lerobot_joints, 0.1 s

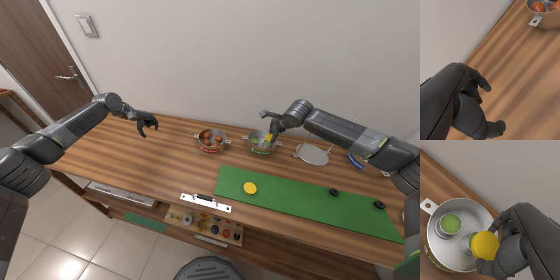R joints 83 58 -80 92 54 -68 57, 583 -358 93, -1 0 -100, 95 -30 -1, 30, tips 15 15 124, 15 76 125, 6 45 65, -10 42 57, -22 42 52. L joints 85 34 -78 55 95 -58 -25, 671 226 97, 0 0 -100, -76 65 0, 35, tips 15 -12 124, 15 -81 125, 6 -43 74, -10 -40 66, -21 -39 60. Torso joints 264. Base. Head -6 39. Camera 111 -9 539, 73 -8 -68, -10 -99 1
{"right_j1.pos": 82.7, "right_j2.pos": 58.3, "right_j3.pos": -80.3, "right_j4.pos": 92.4, "right_j5.pos": 54.1, "right_j6.pos": -68.4, "right_j7.pos": 56.8, "right_grip.pos": 31, "right_thumb_x.pos": 15.2, "right_thumb_y.pos": 15.3, "right_thumb_z.pos": 124.1, "right_index_x.pos": 14.9, "right_index_y.pos": 75.7, "right_index_z.pos": 125.2, "right_middle_x.pos": 6.5, "right_middle_y.pos": 44.7, "right_middle_z.pos": 64.7, "right_ring_x.pos": -9.9, "right_ring_y.pos": 41.6, "right_ring_z.pos": 57.4, "right_little_x.pos": -21.9, "right_little_y.pos": 41.7, "right_little_z.pos": 52.0, "left_j1.pos": 85.3, "left_j2.pos": 34.1, "left_j3.pos": -77.5, "left_j4.pos": 54.9, "left_j5.pos": 94.6, "left_j6.pos": -58.0, "left_j7.pos": -24.9, "left_grip.pos": 37, "left_thumb_x.pos": 14.7, "left_thumb_y.pos": -12.0, "left_thumb_z.pos": 124.3, "left_index_x.pos": 14.8, "left_index_y.pos": -81.4, "left_index_z.pos": 125.4, "left_middle_x.pos": 6.4, "left_middle_y.pos": -43.5, "left_middle_z.pos": 74.2, "left_ring_x.pos": -9.6, "left_ring_y.pos": -39.9, "left_ring_z.pos": 65.9, "left_little_x.pos": -20.9, "left_little_y.pos": -39.1, "left_little_z.pos": 59.7, "t1.pos": 264.3, "forward.pos": 0.0, "left.pos": 0.0, "turn_left.pos": 0.0, "pan.pos": -5.8, "tilt.pos": 39.1}

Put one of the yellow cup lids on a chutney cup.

{"right_j1.pos": 82.3, "right_j2.pos": 55.5, "right_j3.pos": -80.2, "right_j4.pos": 87.4, "right_j5.pos": 53.1, "right_j6.pos": -68.4, "right_j7.pos": 57.0, "right_grip.pos": 15, "right_thumb_x.pos": 15.3, "right_thumb_y.pos": 21.8, "right_thumb_z.pos": 123.4, "right_index_x.pos": 15.6, "right_index_y.pos": 69.2, "right_index_z.pos": 124.6, "right_middle_x.pos": 6.5, "right_middle_y.pos": 44.2, "right_middle_z.pos": 65.1, "right_ring_x.pos": -9.9, "right_ring_y.pos": 41.8, "right_ring_z.pos": 57.3, "right_little_x.pos": -21.6, "right_little_y.pos": 41.7, "right_little_z.pos": 51.9, "left_j1.pos": 85.3, "left_j2.pos": 34.1, "left_j3.pos": -77.5, "left_j4.pos": 55.0, "left_j5.pos": 94.5, "left_j6.pos": -58.0, "left_j7.pos": -24.9, "left_grip.pos": 37, "left_thumb_x.pos": 14.7, "left_thumb_y.pos": -12.1, "left_thumb_z.pos": 124.3, "left_index_x.pos": 14.8, "left_index_y.pos": -81.6, "left_index_z.pos": 125.4, "left_middle_x.pos": 6.4, "left_middle_y.pos": -43.5, "left_middle_z.pos": 73.7, "left_ring_x.pos": -9.7, "left_ring_y.pos": -39.9, "left_ring_z.pos": 65.9, "left_little_x.pos": -20.7, "left_little_y.pos": -39.1, "left_little_z.pos": 59.8, "t1.pos": 264.3, "forward.pos": -0.1, "left.pos": -0.2, "turn_left.pos": 0.0, "pan.pos": -5.9, "tilt.pos": 39.1}
